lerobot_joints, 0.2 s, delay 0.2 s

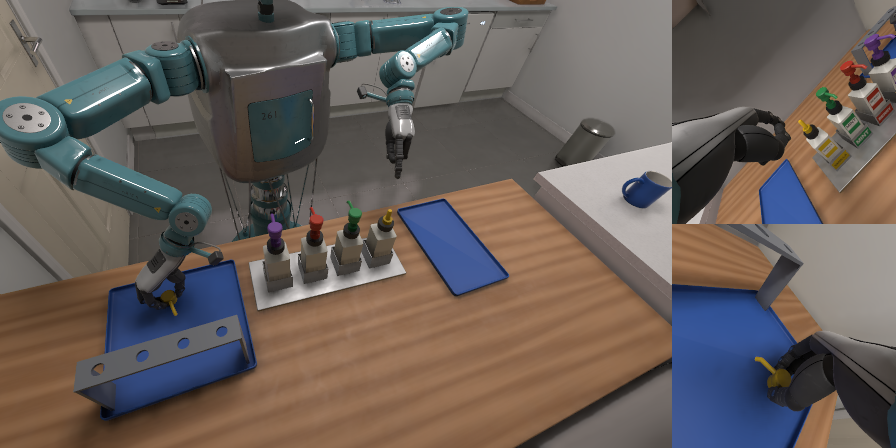R joints 99 68 -120 115 53 -93 141, 406 -442 36, 0 0 -100, 8 -100 0, 19, tips 16 29 124, 24 63 125, 6 63 125. L joints 120 56 -109 136 50 -56 72, 461 132 235, 23 -11 -97, -87 41 -26, 0, tips 32 -78 95, 29 -110 121, 5 -40 64. Torso joints 308. Base. Camera 869 -388 710, -50 44 -75, 57 81 10
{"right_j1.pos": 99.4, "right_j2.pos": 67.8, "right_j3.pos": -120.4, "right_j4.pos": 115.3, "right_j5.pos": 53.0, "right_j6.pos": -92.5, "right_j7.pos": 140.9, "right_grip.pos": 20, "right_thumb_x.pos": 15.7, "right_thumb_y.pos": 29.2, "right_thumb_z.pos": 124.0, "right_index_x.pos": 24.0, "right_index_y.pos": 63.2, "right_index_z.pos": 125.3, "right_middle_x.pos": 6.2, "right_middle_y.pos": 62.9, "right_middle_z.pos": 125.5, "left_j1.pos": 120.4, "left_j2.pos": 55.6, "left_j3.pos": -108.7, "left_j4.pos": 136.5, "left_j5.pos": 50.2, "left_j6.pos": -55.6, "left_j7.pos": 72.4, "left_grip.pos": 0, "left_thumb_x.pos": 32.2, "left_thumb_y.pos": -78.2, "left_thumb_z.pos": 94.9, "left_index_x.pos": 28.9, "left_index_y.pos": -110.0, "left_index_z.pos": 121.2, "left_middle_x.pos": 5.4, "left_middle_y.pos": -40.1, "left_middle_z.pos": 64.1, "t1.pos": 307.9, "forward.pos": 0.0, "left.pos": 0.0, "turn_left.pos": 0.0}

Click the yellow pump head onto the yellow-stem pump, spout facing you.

{"right_j1.pos": 111.9, "right_j2.pos": 67.4, "right_j3.pos": -118.5, "right_j4.pos": 123.3, "right_j5.pos": 52.0, "right_j6.pos": -89.4, "right_j7.pos": 115.3, "right_grip.pos": 4, "right_thumb_x.pos": 16.6, "right_thumb_y.pos": 46.7, "right_thumb_z.pos": 119.0, "right_index_x.pos": 22.6, "right_index_y.pos": 54.5, "right_index_z.pos": 122.9, "right_middle_x.pos": 5.5, "right_middle_y.pos": 53.6, "right_middle_z.pos": 121.9, "left_j1.pos": 121.9, "left_j2.pos": 55.2, "left_j3.pos": -110.6, "left_j4.pos": 136.4, "left_j5.pos": 49.9, "left_j6.pos": -54.8, "left_j7.pos": 73.2, "left_grip.pos": 0, "left_thumb_x.pos": 32.2, "left_thumb_y.pos": -78.3, "left_thumb_z.pos": 94.9, "left_index_x.pos": 28.3, "left_index_y.pos": -109.8, "left_index_z.pos": 121.7, "left_middle_x.pos": 5.4, "left_middle_y.pos": -40.0, "left_middle_z.pos": 64.3, "t1.pos": 308.3, "forward.pos": -0.1, "left.pos": 0.0, "turn_left.pos": 0.0}
